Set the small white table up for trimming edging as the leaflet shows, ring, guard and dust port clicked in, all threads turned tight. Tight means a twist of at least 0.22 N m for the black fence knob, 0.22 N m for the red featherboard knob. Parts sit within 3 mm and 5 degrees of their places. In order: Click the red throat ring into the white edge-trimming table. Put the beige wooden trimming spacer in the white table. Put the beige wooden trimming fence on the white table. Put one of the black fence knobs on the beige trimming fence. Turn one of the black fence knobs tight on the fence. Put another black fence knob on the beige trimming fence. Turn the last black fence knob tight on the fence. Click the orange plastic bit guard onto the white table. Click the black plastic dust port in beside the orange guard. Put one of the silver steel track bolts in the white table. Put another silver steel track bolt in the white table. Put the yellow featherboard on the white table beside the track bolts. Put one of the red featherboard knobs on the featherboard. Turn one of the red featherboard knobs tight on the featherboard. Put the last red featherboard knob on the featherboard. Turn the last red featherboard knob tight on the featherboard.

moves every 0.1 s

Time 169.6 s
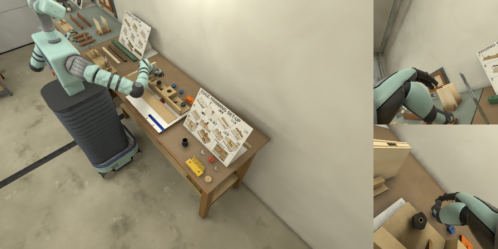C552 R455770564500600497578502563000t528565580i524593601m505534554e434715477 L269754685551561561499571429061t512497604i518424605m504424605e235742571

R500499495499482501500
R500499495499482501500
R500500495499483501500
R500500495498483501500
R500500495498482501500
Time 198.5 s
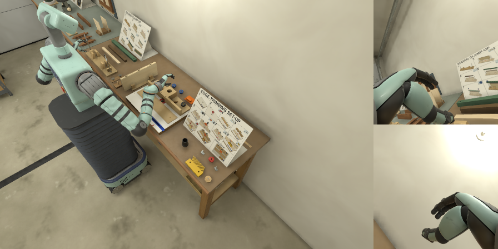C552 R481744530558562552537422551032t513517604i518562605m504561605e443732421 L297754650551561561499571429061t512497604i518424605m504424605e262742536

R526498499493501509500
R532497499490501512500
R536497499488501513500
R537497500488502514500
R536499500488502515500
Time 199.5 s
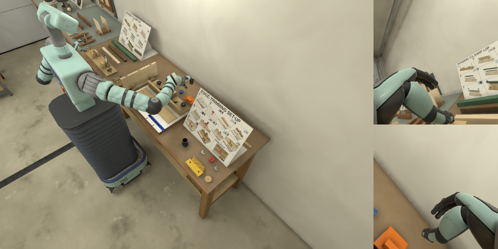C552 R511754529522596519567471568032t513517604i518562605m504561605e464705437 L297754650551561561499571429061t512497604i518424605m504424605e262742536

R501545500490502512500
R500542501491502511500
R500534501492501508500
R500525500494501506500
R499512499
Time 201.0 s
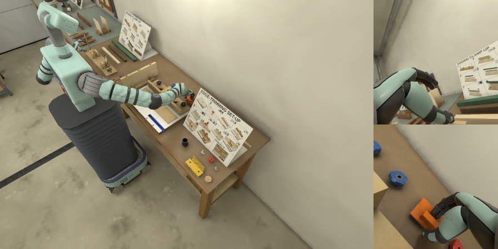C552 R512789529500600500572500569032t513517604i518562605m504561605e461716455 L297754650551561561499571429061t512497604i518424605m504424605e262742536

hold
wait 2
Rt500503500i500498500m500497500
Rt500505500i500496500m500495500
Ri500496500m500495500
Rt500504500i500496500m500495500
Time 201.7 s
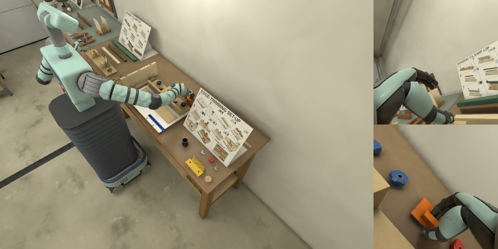C552 R512790529500600500572500569024t513521604i518559605m504557605e461716455 L297754650551561561499571429061t512497604i518424605m504424605e262742536

Rt500504500i500496500m500495500
R499499499i500496500m500495500
Rt499504500i500496500m500495500
Rt499504500i500495500m500495500
Rt500504500i500495500m500495500
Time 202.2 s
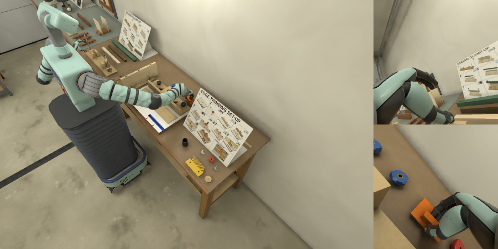C552 R512790529500600500572500569013t513526604i518553605m504550606e461716455 L297754650551561561499571429061t512497604i518424605m504424605e262742536

Rt500499500i500495500m500500499
Ri500495500m500500499
Rt500506498i500498499m500497499
Rt501516495i500494497m500494498
Rt502522492i499490495m500492497
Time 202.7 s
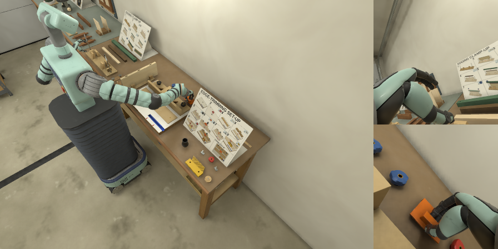C552 R512790529500600500572500569010t513526604i518549605m504549605e461716455 L297754650551561561499571429061t512497604i518424605m504424605e262742536

Rt502521492i499489495
hold
Rt502520493
hold
hold
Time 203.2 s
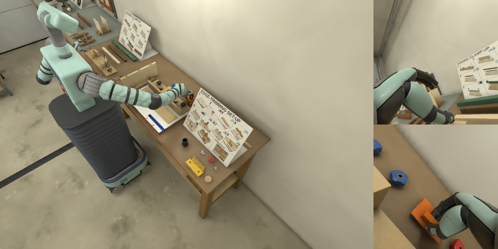C552 R512790529500600500572500569009t513528604i517549605m503549605e461716455 L297754650551561561499571429061t512497604i518424605m504424605e262742536

R500492499
R500486499
R499482500
R499479499
R499481499
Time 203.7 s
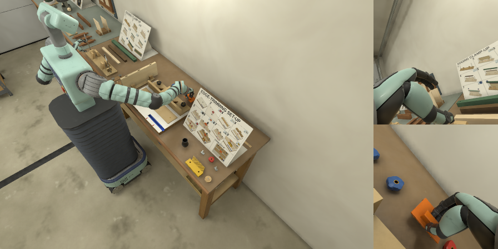C552 R512783529501600500572500569009t513528604i517549605m503549605e463713452 L297754650551561561499571429061t512497604i518424605m504424605e262742536

R500485499
R500491499
hold
hold
R499497500t501519493m501491496
R499492500e499496499 L499493499e506501499
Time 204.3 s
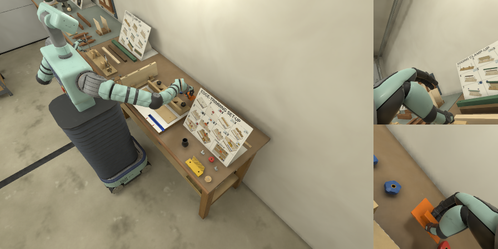C552 R512779529500600500572500569009t513528604i517549605m503549605e464711451 L297754650551561561499571429061t512497604i518424605m504424605e262742536

R500484499e495494499 L499485499e510497499
R500477499e492491499 L500478499e509489499
R499473499501500500500e492488499 L500473499e504483500
R499474499e493487499 L499474499e501481500
R499478499e493487501 L499478499e501482500
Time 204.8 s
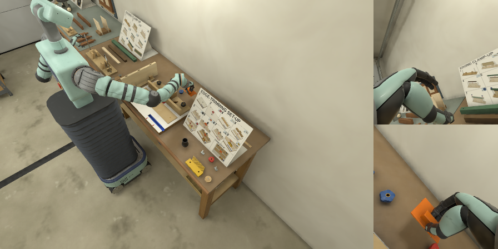C552 R512767529500600501572499569009t513528604i517549605m504549605e461705450 L297742650551561561499571430061t512497604i518424605m504424605e265735536

R499481499e493488502 L500480499e502482500
R500481499e493488503 L500480500e502482500
R500485499e492490504 L500483500e505484500
R499492499e492496505 L500490499e507490499
Re496501503
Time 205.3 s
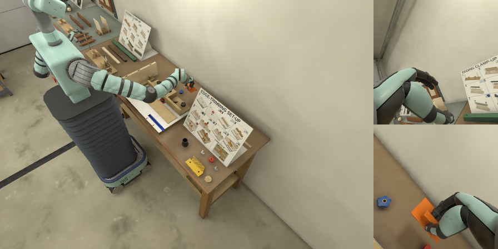C552 R512759529500600501572500569009t513528604i517549605m504549605e457700452 L297734650551561561499571430061t512497604i518424605m504424605e267727536

L499500499
hold
hold
hold
B499500506
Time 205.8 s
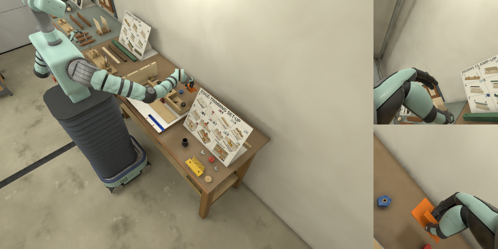C552 R512760529500600501572499569009t513528604i517549605m504549605e456701452 L297734650551561561499571429061t512497604i518424605m504424605e267727535

B496501519
B493502535
B490502549
B488502559
R498497499 B487503565
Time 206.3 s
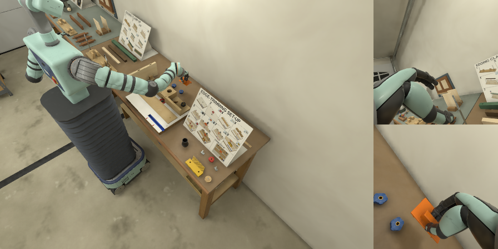C552 R501760551500600501561499579009t513528604i517549605m504549605e457701466 L270734639541561567509571430061t512497604i518424605m504424605e258727521

B486503566
B487503562
B489502553
B492502540
B495501525
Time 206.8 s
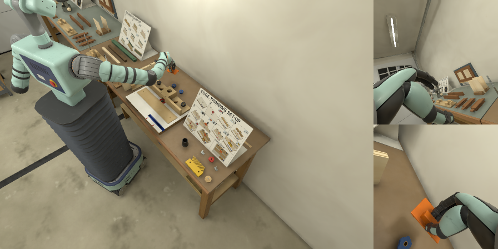C552 R480759577500600501544499590009t513528604i517549605m504549605e454701487 L236734617527561574523571433061t512497604i518424605m504424605e248727498

hold
hold
hold
hold
hold
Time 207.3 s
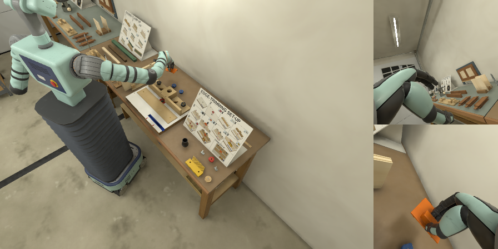C552 R477760581500600501542499591009t513528604i517549605m504549605e454701488 L233734614525561575525571434061t512497604i518424605m504424605e247727496

Ri500489496m500490495
hold
hold
hold
R500499497500496500500
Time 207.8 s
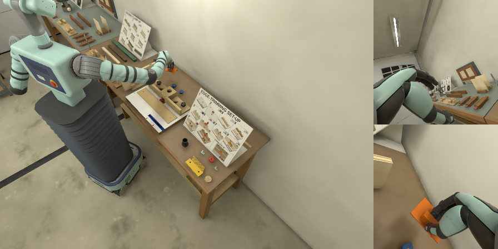C552 R477759580500600501542499591009t513528604i518549605m504549605e454701488 L233734614525561575525571434061t512497604i518424605m504424605e247727496

R499498494500492500500
R498498491500489500500
R497498489500486500500
R498498487500484500500
R497498487501482500500
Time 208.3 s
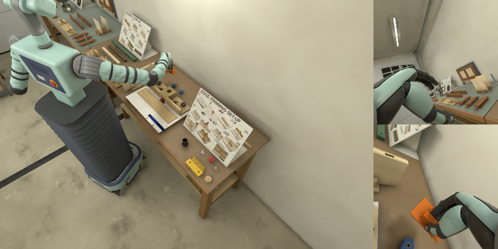C552 R476759576500600501520499598009t513528604i518549605m504549605e456700483 L233734614525561575525571434061t512497604i518424605m504424605e247727496

R497499487500482500500
R497499487500482501500
R498498487500482501500
R497498487500482500500
R497499486500482500500
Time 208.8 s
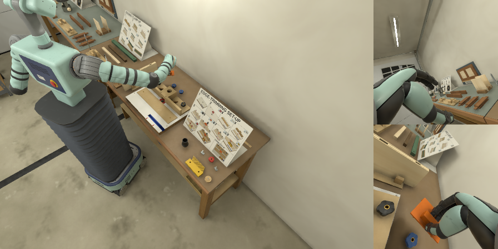C552 R475759569500600501486499599009t513528604i518549605m504549605e458700479 L233734614525561575525571434061t512497604i518424605m504424605e247727496

R497499486500483500500
R497499487500483500500
R497499487500482500500
R497499487499482500500
R497498487499482500500
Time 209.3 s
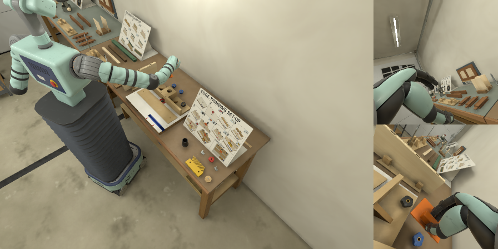C552 R473760562500600501454499589009t513528604i518549605m504549605e458700477 L233734614525561575525571434061t512497604i518424605m504424605e247727496

R497498487500482500500
R497499487500482500500
R497499487499482500500
R497498487499483500500
R497498488500483500500
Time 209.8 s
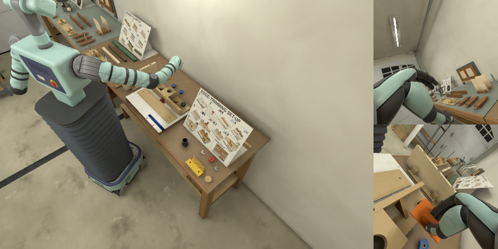C552 R471760555500600501426499568009t513528604i518549605m504549605e458700479 L233734614525561575525571434061t512497604i518424605m504424605e247727496

R497498488500482500500
R497499487500482500500
R497499486499483500500
R497499487499483500500
R497498487500482500500
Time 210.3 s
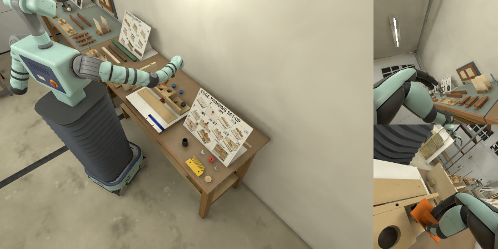C552 R470760548500600501408499540009t513528604i518549605m504549605e457699481 L233734614525561575525571434061t512497604i518424605m504424605e247727496

R497498487500482500500
R497498487499482500500
R497499488499482500500
R497499487500482500500
R497499487500482500500
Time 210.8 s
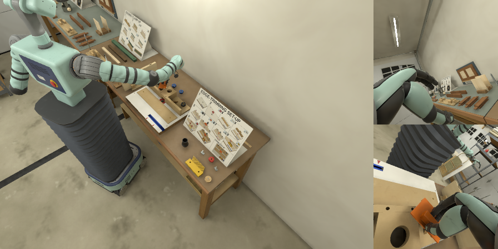C552 R468760541499600501400499506009t513528604i518549605m504549605e457699482 L233734614525561575525571434061t512497604i518424605m504424605e247727496

R497499487499483500500t502519493i499490496m500489494
R497498487499483500500
R497498487500482500500
R497499487500482500500
R497499487500482500500
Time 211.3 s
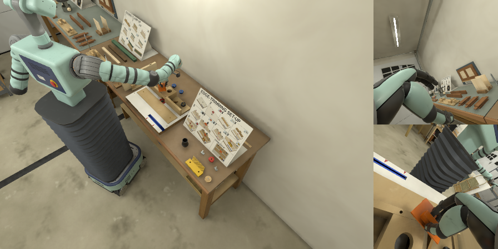C552 R467760535499600501404500472008t513527604i518549605m503548604e458698482 L233734614525561575525571434061t512497604i518424605m504424605e247727496

R497499487500483500500
R497498487500483500500
R497498488499483500500
R497499489499485500500
R497499491500488500500
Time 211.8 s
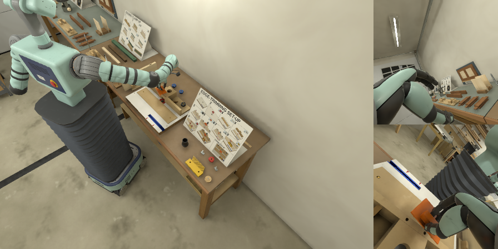C552 R465760529499600500416500445008t514527604i518549605m503548604e459698479 L233734614525561575525571434061t512497604i518424605m504424605e247727496

R498498493500491500500
R499498496500495500500
hold
hold
Rt500519493
hold
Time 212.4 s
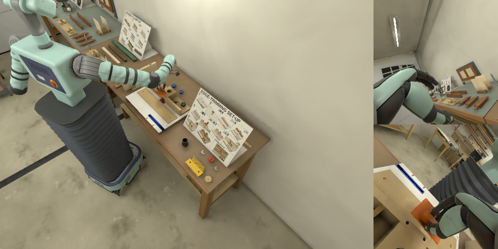C552 R465760526499600500423500436008t513527604i518549605m503548604e459698478 L233734614525561575525571434061t512497604i518424605m504424605e247727496

hold
hold
hold
R499504501500498499500
R499509501500496499500
R499512501500495499500
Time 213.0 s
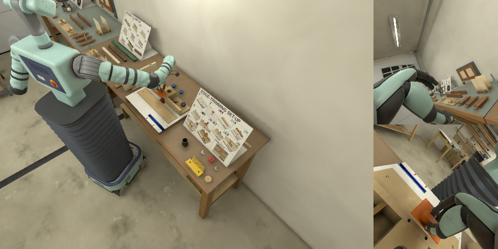C552 R464763527500600500425500433008t513527604i518549605m503548604e458699479 L233734614525561575525571434061t512497604i518424605m504424605e247727496

R500513501500495499500
R500511501500496499500
R499508500
R499505499
R500503500
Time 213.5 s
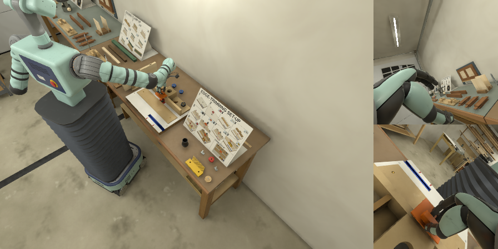C552 R464768527501600500429501430008t513527604i518549605m503548604e455703482 L233734614525561575525571434061t512497604i518424605m504424605e247727496

R500501500
hold
hold
Rt500524490i498487495m501488494
Rt503536480i498478489m502484491
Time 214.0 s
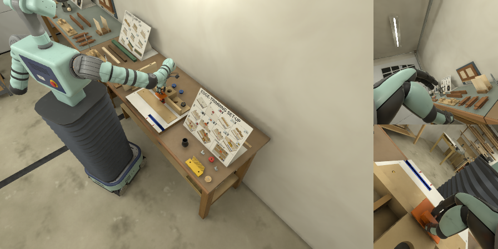C552 R464769527501600500429501430008t513528604i517549605m502548604e455703482 L233734614525561575525571434061t512497604i518424605m504424605e247727496

Rt505541474i498474486m502482489
Rt505541473i499474485m503481488
hold
hold
R500502500
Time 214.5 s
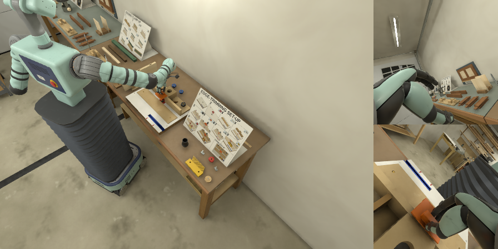C552 R464769527501600500429501430007t513528604i518549605m504548604e455703482 L233734614525561575525571434061t512497604i518424605m504424605e247727496

R500505500
R500507499
R500507500
R500510500
R500512500t507541472i498473484m501485492
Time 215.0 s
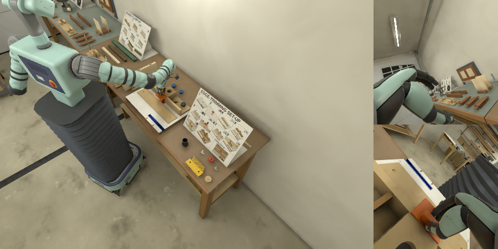C552 R464771527502600500428502430007t513528604i518548604m504547604e454704483 L232734613525561575525571434061t512497604i518424605m504424605e247727496

hold
R501510501
R501506501
R501501500
R500496500
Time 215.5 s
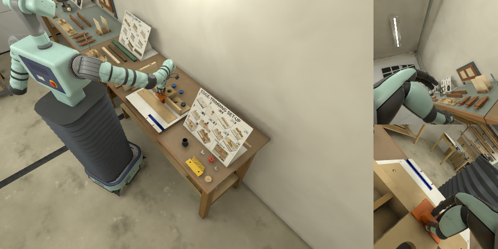C552 R464771527501600500429501430007t513528604i518548604m501547604e454704483 L232734613525561575525571434061t512497604i518424605m504424605e247727496

R500493501
R500493501
hold
hold
R499495501t503524490i499485493m503491496
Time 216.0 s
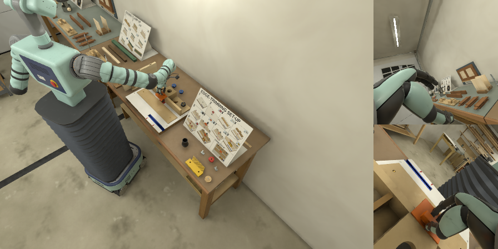C552 R464770527501600500429501430007t513528604i518549605m500548605e454704482 L233734614525561575525571434061t512497604i518424605m504424605e247727496

R500497501t500501500i500500501m500499500
R500497500t500499500i500501500m499501500
Rt500499500i500501500m499501500
Rt500499499i500501499m500502499
Rt500498499i500502499m500502499
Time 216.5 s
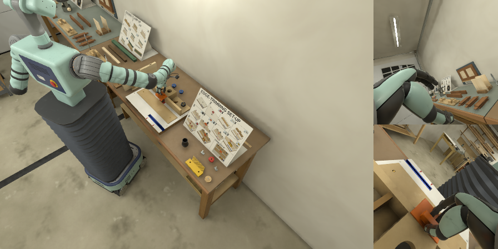C552 R464770527501600500429501430013t513526604i518551605m500550605e454704482 L233734614525561575525571434061t512497604i518424605m504424605e247727496

R500499500t500492499i500509499m500509499
Rt500491501i500513500m501511500
Ri500509501m502509501
R500497499i500503501
R500490499t500499500m502501500
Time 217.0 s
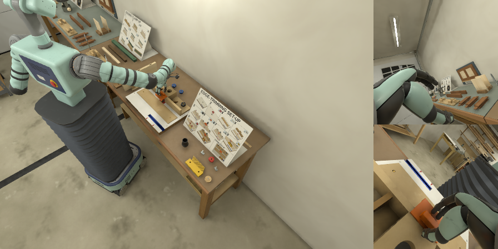C552 R464769527501600500429501430033t513516605i518563606m502561605e454703482 L233734614525561575525571434061t512497604i518424605m504424605e247727496

R500482499
R499477499
R500476499
R500484499
hold
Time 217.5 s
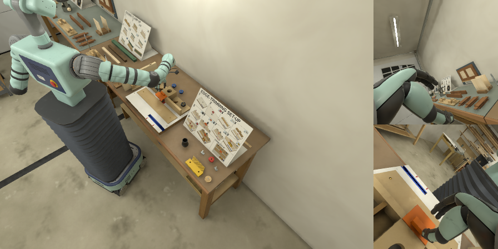C552 R464760527502600500429501430032t513517604i518562606m503561605e459698479 L233734614525561575525571434061t512497604i518424605m504424605e247727496

R500498500
hold
hold
hold
R499491499502501497500t500495500i500505499m501506500
R499483497503503494500t500489500i500511499m501512500
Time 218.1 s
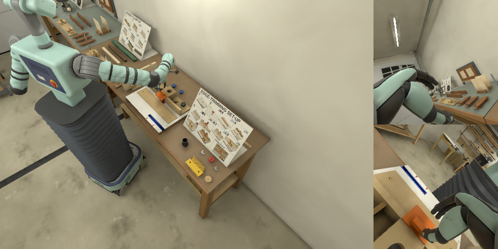C552 R464758527503600501428503431034t513516604i518563605m503562605e459697478 L233734614525561575525571434061t512497604i518424605m504424605e247727496

R501480492504505491500t500489500i500511500
R503480488505505489500m500507500
R505483481507505488500
R507487475508506487500
R508491471507506487500
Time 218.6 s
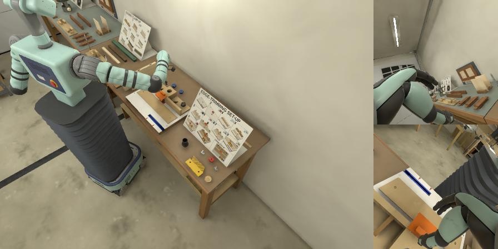C552 R467749520526596511425527440056t513505604i518573605m504573605e464691461 L233734614525561575525571434061t512497604i518424605m504424605e247727496

R509494470507506487500
R510495469508506486500
R510495469508505486500
R510495470508505487500
R510495470508505487500
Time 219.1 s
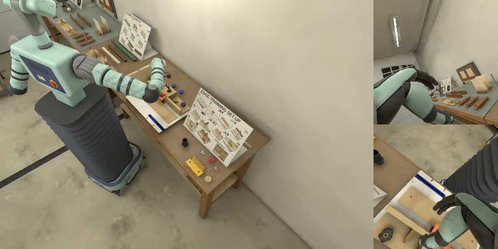C552 R472746505549585520429552452056t513505604i518573605m504573605e462685437 L233734613525561575525571434061t512497604i518424605m504424605e247727496

R509495472507505487500
R508496475506505488500
R506497480505504491500e491489476
R505497485504503493500
R503498492
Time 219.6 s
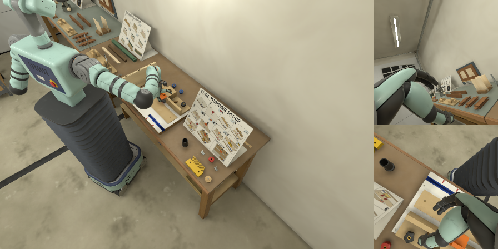C552 R477744491568569524439571466056t513505604i518574605m504573605e457678422 L233734613525561575525571434061t512497604i518424605m504424605e247727496

R501499498500500499500
hold
hold
hold
hold
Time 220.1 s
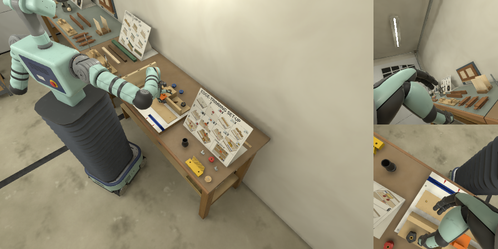C552 R478744490569568525441573466056t513505604i518574605m504573605e457677421 L233734613525561575525571434061t512497604i518424605m504424605e247727496

B500497497
B500488489
R501499500 B500475478
B499463468
B498453459
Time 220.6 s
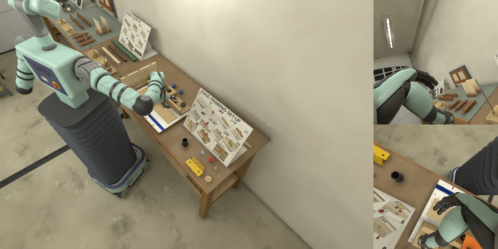C552 R487743473571568519438573471056t513505604i518574605m504573605e461677408 L253735616531561573520571432061t512497604i518424605m504424605e257727497

B498445452
B498439447
B497438445
B497440446
B498444451
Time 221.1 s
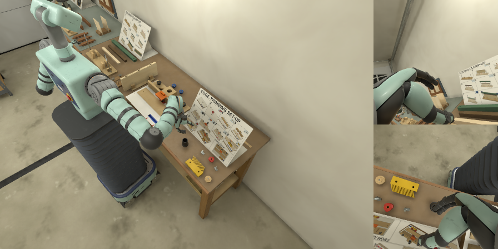C552 R511744424573568505433573484056t513505604i518574605m504573605e471677368 L310733610545561565506571430061t512497604i518424605m504424605e288727495

B498451457
B498460465
B499472475
B500485486
hold
